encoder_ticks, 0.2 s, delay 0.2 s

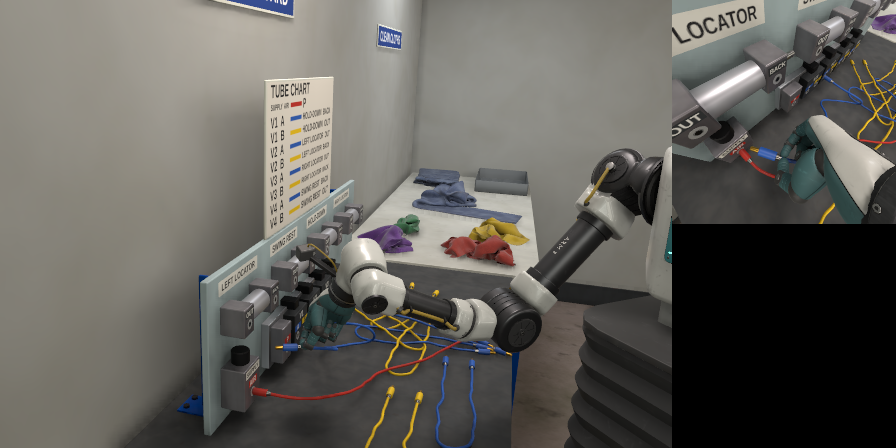R joints 32 9 82 -19 -97 109, 563 -385 981, 48 11 -87, -27 -92 -27, 0, tips 17 36 107, 19 52 109, 7 45 65, -10 43 58, -22 42 52. Torso joints 425. Base. Camera 940 564 1510, -40 -88 -26, -91 41 3
2407,2156,2983,1832,943,3288,0,17,36,107,19,52,109,7,45,65,-10,43,58,-22,42,52,425,0,0,2048

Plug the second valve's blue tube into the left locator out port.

2556,2073,2854,1735,817,3508,0,21,59,91,24,31,91,7,45,64,-10,43,57,-22,42,51,425,0,0,2048
